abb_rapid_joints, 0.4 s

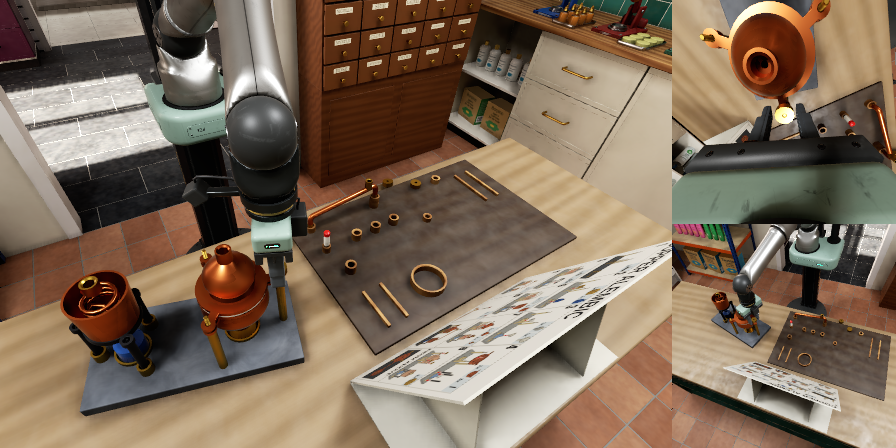R joints -8 56 -28 60 25 69 95, 711 -61 156, 1 0 -100, -92 39 -1, 34. Torso joints 582. Base. Camera 1053 -181 588, -61 39 -69, 51 86 4
MoveAbsJ [-8.3,56.2,-28.2,60.2,24.7,68.7,95.1], vmax, fine, tool0;
g_MoveTo 33.9;
Set_torso [582.0];
Set_base [0.0,0.0,0.0];

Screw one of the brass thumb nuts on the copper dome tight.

MoveAbsJ [-3.6,54.7,-18.1,59.8,15.8,67.6,50.3], vmax, fine, tool0;
